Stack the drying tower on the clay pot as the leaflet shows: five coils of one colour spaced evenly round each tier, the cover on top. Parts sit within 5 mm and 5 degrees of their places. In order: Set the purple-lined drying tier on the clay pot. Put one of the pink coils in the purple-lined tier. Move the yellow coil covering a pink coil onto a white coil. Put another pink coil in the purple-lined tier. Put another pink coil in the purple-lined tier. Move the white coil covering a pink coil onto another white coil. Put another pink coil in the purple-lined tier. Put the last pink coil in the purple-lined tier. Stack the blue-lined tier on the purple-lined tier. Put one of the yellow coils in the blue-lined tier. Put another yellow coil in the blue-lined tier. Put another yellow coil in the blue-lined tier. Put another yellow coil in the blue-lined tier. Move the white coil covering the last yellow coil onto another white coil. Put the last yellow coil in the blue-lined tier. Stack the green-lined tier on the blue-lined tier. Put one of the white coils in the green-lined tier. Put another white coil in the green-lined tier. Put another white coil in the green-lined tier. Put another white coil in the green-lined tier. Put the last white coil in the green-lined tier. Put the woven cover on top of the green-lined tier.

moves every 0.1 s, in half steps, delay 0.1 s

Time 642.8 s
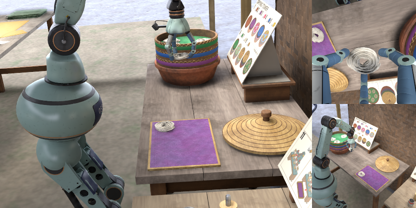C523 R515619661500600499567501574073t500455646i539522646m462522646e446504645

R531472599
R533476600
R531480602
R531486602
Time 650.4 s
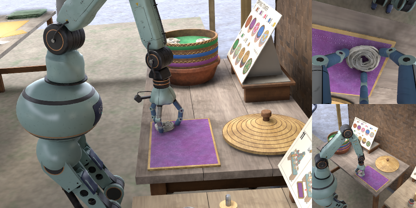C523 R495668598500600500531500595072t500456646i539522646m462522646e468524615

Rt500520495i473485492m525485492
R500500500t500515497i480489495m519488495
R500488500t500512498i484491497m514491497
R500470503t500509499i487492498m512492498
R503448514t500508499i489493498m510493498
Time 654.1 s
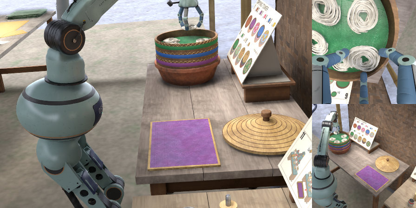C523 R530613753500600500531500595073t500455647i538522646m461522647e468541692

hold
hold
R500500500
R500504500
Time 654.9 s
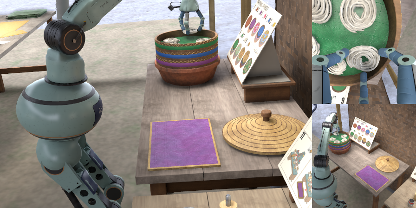C523 R531620755500600500531500595073t500455647i539522646m461522647e469545694

R500534500
R500518500t500508499i490493498m510494498
R500506500t500503500i496498500m504498500
Rt500499500i501501500m499501500
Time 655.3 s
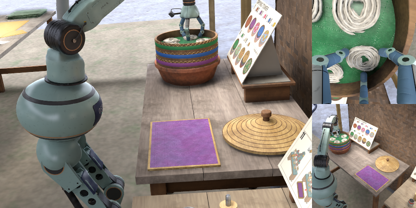C523 R531626755500600500531500595074t500455647i539522646m461522647e470547695

Rt500497500i503502500m497502500
Rt500496500i503502500m497502500
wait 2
Ri502501500
R500498500i501501500m499500500
R500488500i501500500
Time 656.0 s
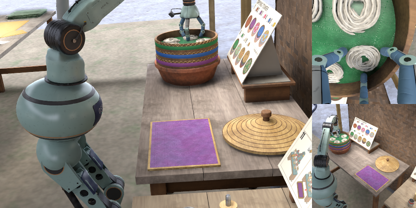C523 R531626754500600500531500595082t500450647i543524647m458524647e470547695

R500474500t500497500i502502500m497502500
R500458500
R500450500
R499456499
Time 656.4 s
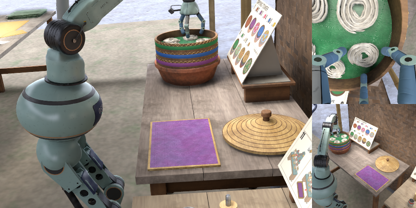C523 R531621755500600500531500595087t500448647i544526647m456525647e469545694

R499470499
R500484500
hold
hold
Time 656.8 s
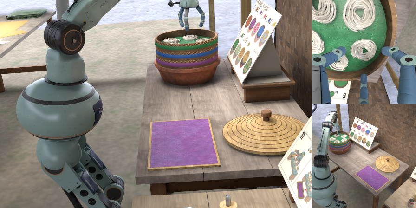C523 R531614754500600500531500595088t500447647i545526647m455526647e468544694

hold
R503498486t500506500i495497500m505497500
R508494469t500512500i490494500m510494500
R516490445t500512500i490494500m510494500
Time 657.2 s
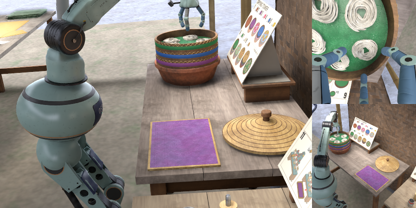C523 R532613752500600500531500595083t500451647i542525647m457524647e468543693

R520488426499500499500t500512500i490494500m511494500
R523488409t500505499i494496499m507497499
R524488400499500499500t500517495i479488493m521488493
R527490394499500496500t500506499i494497499m506496499
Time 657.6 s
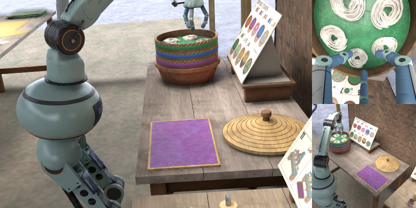C523 R536611735501600500531500595055t500464646i531518646m469518646e468534684

R528492393t500514496i484491494m516491494
R527494394497500497500t500493502i508505503m492505503
R527498394497500497500
R527504394497500497500i511506504
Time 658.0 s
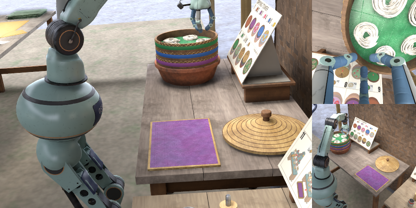C523 R543610712504600499531500595038t500471645i522513644m478513644e467526671

R528510395497500497500t500497501m495503501
R528514395497500497500
R527516394499500496500
R527520394497500494500
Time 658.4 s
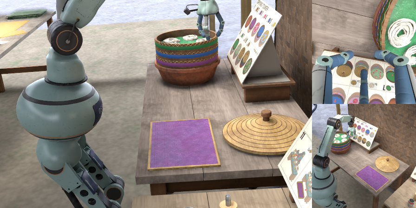C523 R549612689506600498531500595053t500465646i530517647m470517646e468522661

R527522394
R527522397497500497500
R528524398497500494500
R525526398
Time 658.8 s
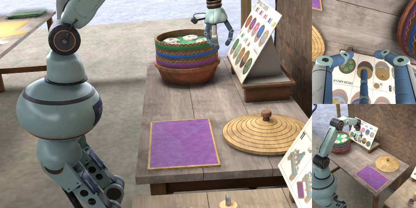C523 R555617666509600497531500595053t500466646i530517647m470517646e470522652

R527526397497500497500
R527524397499500496500
R528526395497502494500
R527526397
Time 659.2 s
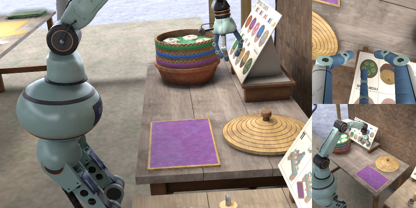C523 R562622643512599496531500595053t500466646i530517647m470517646e474525644

R527526397497500497500
R527526397499500496500
R527526400497500494500
R527526397
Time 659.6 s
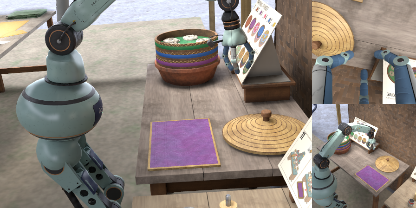C523 R568628620514599495532500595053t500466646i530517647m470517646e479531634

R525526398497500497500
R527528400499500496500
R528528398499500496500
R525528398
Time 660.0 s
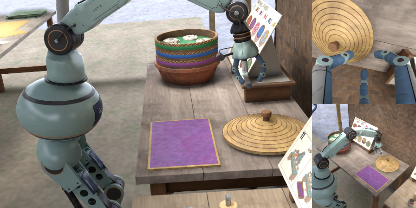C523 R574634598516599494531500595053t500466646i530517647m470517646e484540623

R525528401497500497500
R523524412
R520520426
R516514448
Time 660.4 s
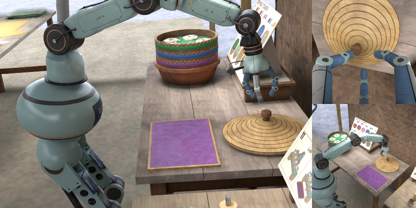C523 R579640578517598494531501595053t500466646i530517647m470517646e489556612

R510510465
R504504484
hold
hold
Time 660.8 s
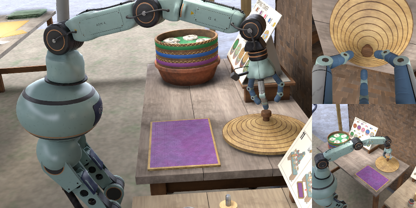C523 R581641571517598493531501595053t500466646i530517647m470517646e490566608

R501518504501500501500
R501538510
R501546507
R500540503t500505500i496497500m504498500
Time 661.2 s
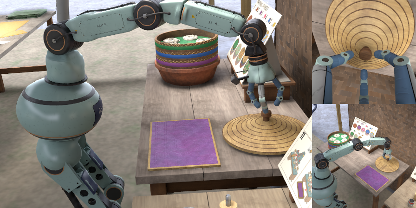C523 R581647573517598494531501595053t500466646i530517647m470517646e491568608

R499528501
R500514500t500505500i496498500m504498500
R500506500t500503499i495498499m504497499
Rt500510497i486493495m513492496
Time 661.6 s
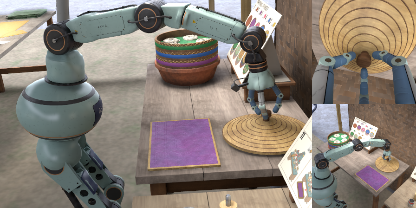C523 R581652573517598494531501595043t500471646i526515647m474515646e492570608

Rt500504499i495497498m505497499
Rt500513496i484491493m515491493
Rt500523489i473484483m526485483
Rt500521490i475485484m524486485
R500500500t500520489m524486484
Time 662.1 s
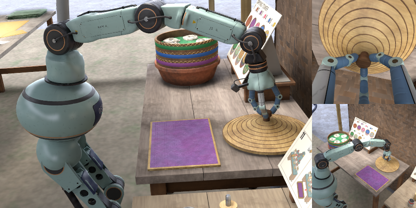C523 R581652573517598494531501595026t500478645i517511644m482510644e492570608

Rt500523487i472483480m527484481
Rt500526485i469482476m530482477
Rt500528483i467480473m533481474
R500496500
R500482500m532480474
R499462501
R493436507
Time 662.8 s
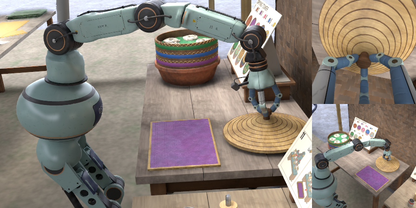C523 R581650573517598494531501595025t500479644i517511644m483510644e492570608

R486412514
R475402525
R463402537
R456406549
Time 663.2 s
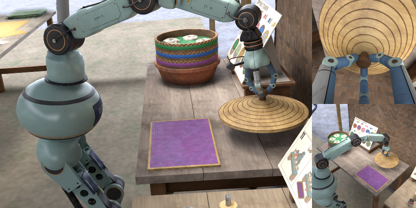C523 R577631577517598494531501595025t500479644i517511644m482510644e488555611

R453416558
R450420566
R452430574
R455438582
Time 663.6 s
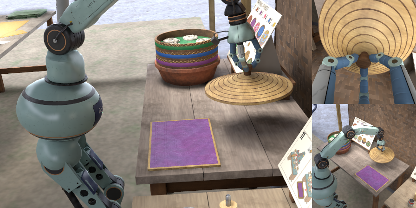C523 R567613590518598493531501595025t500479644i517511644m482510644e477532619

R455444588
R458452593
R460460596
R462464600
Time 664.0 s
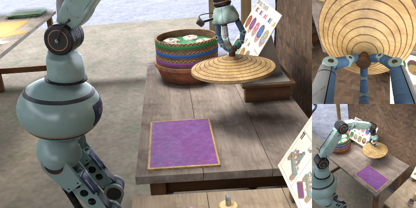C523 R557602609518598493531501595025t500479644i517511644m482510644e465518629

R465470600
R466474605
R467478606
R469482607
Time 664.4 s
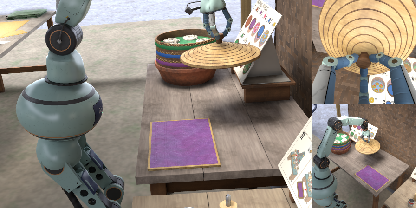C523 R549596631517598493531501595025t500479644i517511644m482510644e456510638

R473488606
R475490607
R475490607501500501500
R475494607
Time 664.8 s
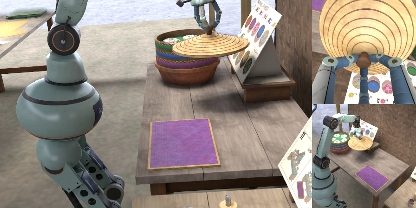C523 R543593655517598493531501595025t500479644i517511644m482510644e450507645

R475496610
R475496607
R477496607t500528483i468479474
R477498607
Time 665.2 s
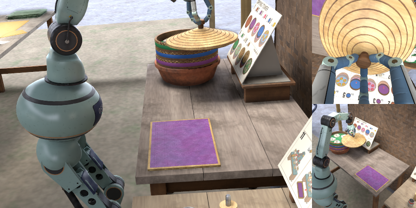C523 R537592679517598493531501595025t500479644i517511644m482510644e448506651

R477498607
R477498607
R476500609
R477500610
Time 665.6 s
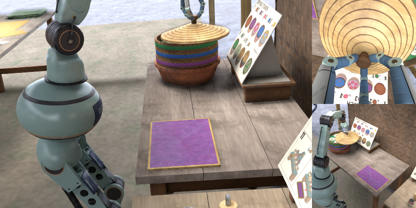C523 R531592703517598493531501595025t500479644i517511644m482510644e449508660

R479500609
R480500602
R480500593
R484500569
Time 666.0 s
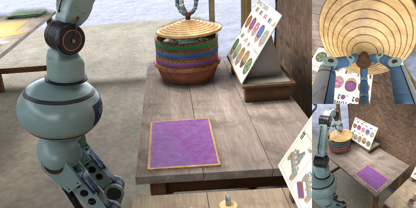C523 R526592726516598493531501595025t500479644i517511644m482510644e452514671

R490500547
R497500523
hold
Ri469478474m533481474
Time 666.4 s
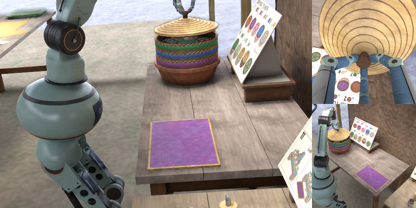C523 R525593735516598494531501595025t500479644i517511644m482510644e453517678

R499498499
R499500499
R497514500500500503500
R497530500501500504500
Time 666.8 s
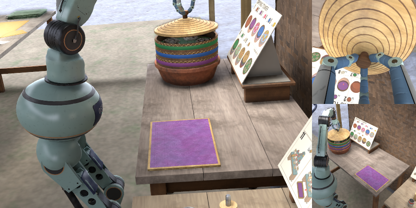C523 R524593735516598494531501595025t500479644i517510644m483510644e453517677

R499536501
R497532500
R500522500
R500512500t500522488i475483482m526485482
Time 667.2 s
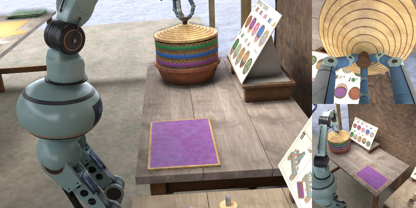C523 R524600735515599494531501595025t500478644i517510644m483510644e454518678

R500504500t500508497i491493496m510494496
Rt500499500i501500500m499500500
Rt500497500i502501500m498501500
Rt500496500i504502500m497502500
Rt500490501i510505501m491505501
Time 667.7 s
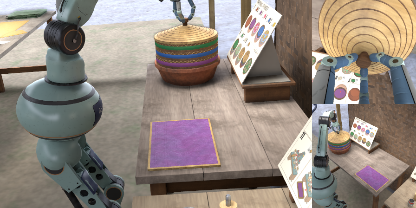C523 R524601735515599495531501595030t500476645i519512644m480511644e455519678

Ri510506502m489506502
Rt500494501i507504501m493504501
Rt500498501i503502501m497502501
hold
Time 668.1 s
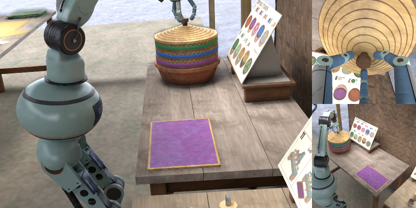C523 R524601735515599494531501595051t500467646i529517646m471517646e455519678

R500498500
R500488500
R500474500
R497460497
R493456493500500503500t500494500i505503500m495503500
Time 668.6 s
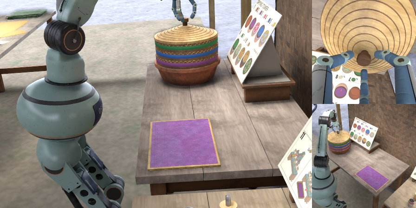C523 R524599735515599495531501595053t500466646i530518646m470517646e454518678

R479460484501500504500t500482500i516509500m484509500
R462468470501500507500t500476500i521512500m479512500
R445472453503500508500
R435472443504500510500
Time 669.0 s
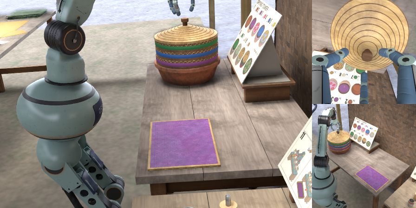C523 R519590731512599495531501595084t500449647i543525647m457525647e450513674

R428472439504500510500t500497500
R428474439503500511500
R426476441501500510500
R429478443503500508500
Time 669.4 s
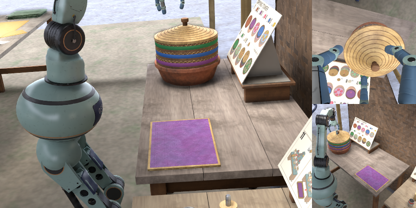C523 R504584718505600499531500595103t500440647i551530646m449530646e439504660

R438480449501500507500
R451484456500500506500
R465490470
R476494482
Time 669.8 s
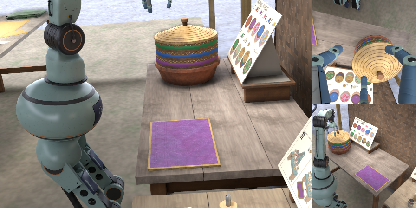C523 R491580707501600500531499595103t500440647i551530646m449530646e427498649

R489496492
hold
hold
R500500500
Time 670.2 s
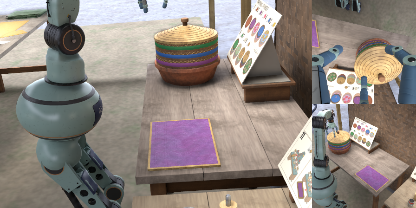C523 R487579704500600500531500595103t500440647i551530646m449530646e424497647

hold
hold
hold
hold
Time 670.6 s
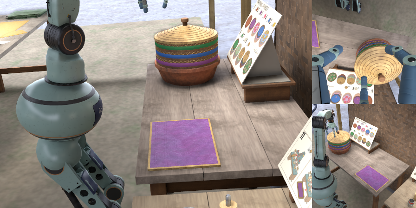C523 R487579704500600500531500595103t500440647i551530646m449530646e424497647

hold
hold
hold
hold
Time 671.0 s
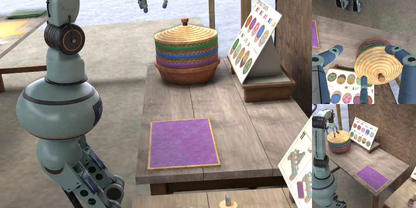C523 R487579704500600500531500595103t500440647i551530646m449530646e424497647

done
